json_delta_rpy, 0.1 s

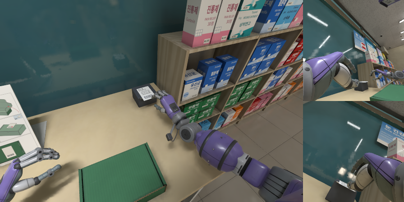R 609 -179 118, 83 31 -46, 46 7 88, 28, tips 15 25 125, 21 69 125, 4 69 126, -12 69 121. L 407 213 141, 34 -88 -35, -53 13 -84, 22, tips 15 -29 125, 21 -65 125, 4 -66 126, -12 -66 121. Base. Head -17 42. Camera 150 -24 560, 71 -21 -67, -29 -96 0

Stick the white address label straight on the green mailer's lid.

{"right": {"position": {"x": 5.0, "y": 0.3, "z": -4.1}, "grip": 0.30}}
